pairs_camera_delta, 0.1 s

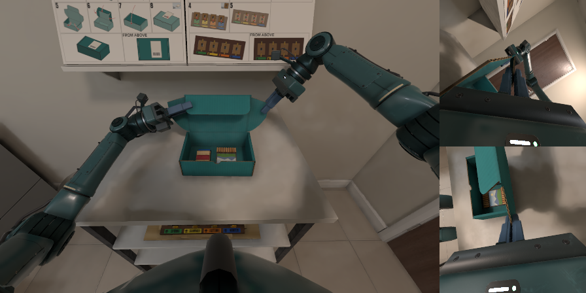R 150 -125 538, -56 62 55, -2 -67 74, 2. L -96 -125 501, 94 -34 2, 1 -4 -100, 8. Base. Head 0 42. Camera 435, 0 -74 -67

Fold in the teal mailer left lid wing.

R: position x=-1 y=+0 z=-1 rotation rx=-0.2 ry=-0.3 rz=+0.1 grip=-2 | L: position x=+0 y=-2 z=-9 rotation rx=-15.6 ry=+0.1 rz=-0.1 grip=+33 | base forward=+0 left=+0 turn_left=+0.0 | head pan=-0.1 tilt=+0.0
